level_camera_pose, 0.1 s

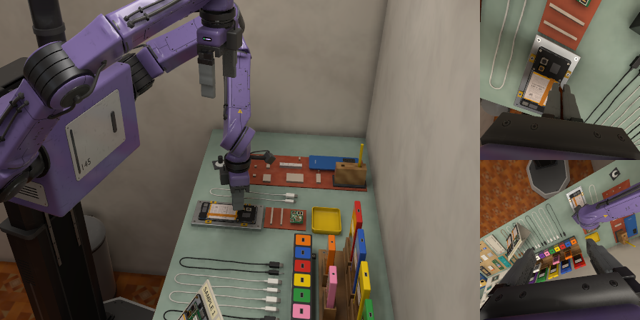R -43 462 972, 0 100 0, 39 0 92, 94. L -6 878 1082, 0 100 0, 14 0 -99, 7. Base. Camera 955, 0 56 83, 100 0 0
R489615493500600500539500592094 L498720520500600500514500401007 B500500500

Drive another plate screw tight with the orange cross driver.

L498720521500600500570500429000
